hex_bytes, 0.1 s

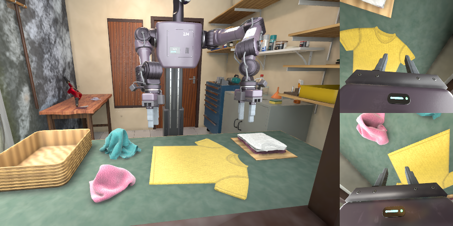R -65 226 663, 2 99 -14, 26 13 96, 48. L 325 216 706, 1 100 -9, 31 -9 -95, 48. Base. Camera 453, 0 27 96, 100 0 0

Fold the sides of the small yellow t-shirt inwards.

80F7D57F87CC81075E90D7DB84A80F8427F987D904800800800
